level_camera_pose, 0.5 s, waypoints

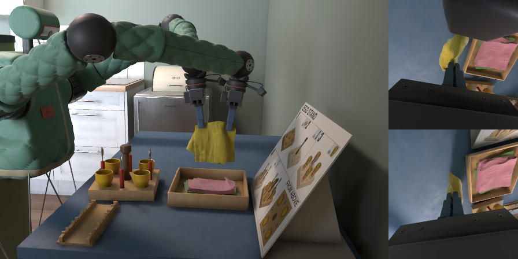R 121 258 1202, -15 98 -10, -7 -11 -99, 3. L 27 252 1209, 13 99 -6, -7 -5 -100, 3. Base. Camera 419, 0 22 98, 100 -2 0
R530565550485598490493489401003 L507563552513599494493495400003 B500500500

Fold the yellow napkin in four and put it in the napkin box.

R530565550485598490493489401005 L507563553513599494493495400000
